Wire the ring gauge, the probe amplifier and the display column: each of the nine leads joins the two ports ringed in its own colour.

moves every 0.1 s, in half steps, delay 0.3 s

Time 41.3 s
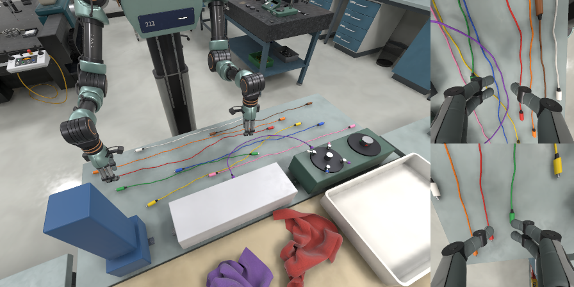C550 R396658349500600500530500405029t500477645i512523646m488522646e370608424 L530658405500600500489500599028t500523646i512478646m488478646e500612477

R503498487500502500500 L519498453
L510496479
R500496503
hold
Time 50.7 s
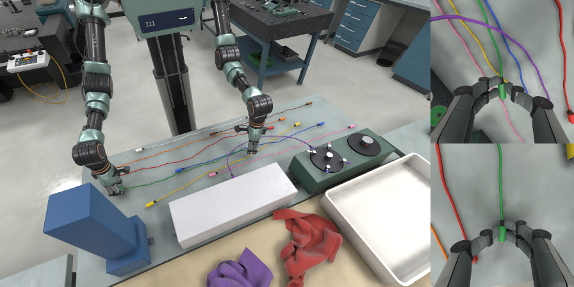C550 R397676342500600500524500403006t500488645i512511646m488511646e379606419 L534668386499600499514501599005t500511645i512489647m488489646e508602462

R500494503t500520490i500484493m500485493
R507476504 L498492506
R516452506500496500500 L495486509500502500500
R526428509500478500500 L493482512500512500500
R534416513497458500500 L493480515497526500500
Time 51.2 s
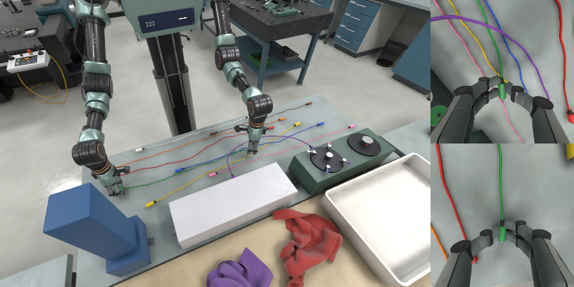C550 R397676342500600500524500403006t500488645i512511646m488511646e379606420 L534668386499600499514501599005t500511645i512489647m488489646e508602462

R548432517497444500500t500521489i500483492m500484493 L493480515497534500500
R562458523498436499500t500524487i500481491m500482491 L494480513499538502500
R570476522498432499500t500523488i500482492m500483492 L494482510499542502500
R567488523498432499500t500520490i500484493m500485493 L497484510498542499500
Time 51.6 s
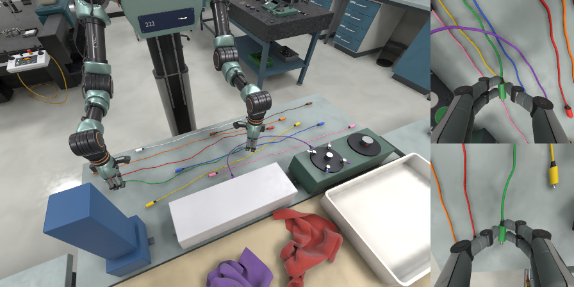C550 R402662344500600499540499408006t500488645i512511646m488511646e379607421 L533665388499600498524502597005t500511645i512489647m488489646e506604464

R567492523498430499500 L494484510498542499500
R563494524500432497500 L493484512499542502500
R562494523500432497500 L494484510499540502500
R564494523500432497500 L495482512499540502500
